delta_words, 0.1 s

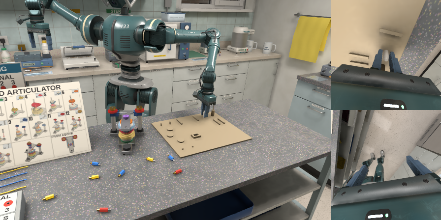R -649 259 1294, 0 100 0, -92 0 40, 110. L 233 570 1173, 0 100 1, -42 0 91, 20. Base. Camera 600, 1 43 90, 100 -3 0

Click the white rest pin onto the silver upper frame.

R right 0 L away 1 close 20
